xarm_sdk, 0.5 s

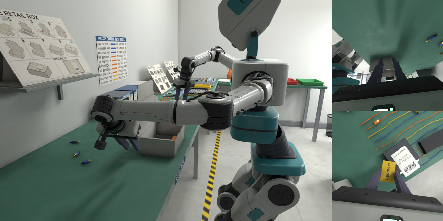R 441 -224 118, 21 -13 -97, -64 -77 -3, 45. L 481 385 105, 2 -68 -73, 100 3 0, 33. Base. Camera 134 1122 461, 27 -93 -26, -96 -28 -1
right.set_servo_cartesian([440.8, -223.6, 117.9, -178.0, -14.3, -40.3])
right.set_gripper_position(300)
left.set_servo_cartesian([480.8, 384.7, 105.0, 179.8, 43.0, 91.5])
left.set_gripper_position(217)
base.move(0.0, 0.0, 0.0)

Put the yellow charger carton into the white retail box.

right.set_servo_cartesian([446.1, -101.4, 117.7, -176.8, -17.6, -23.1])
right.set_gripper_position(242)
left.set_servo_cartesian([480.9, 384.8, 105.2, 179.8, 43.1, 91.4])
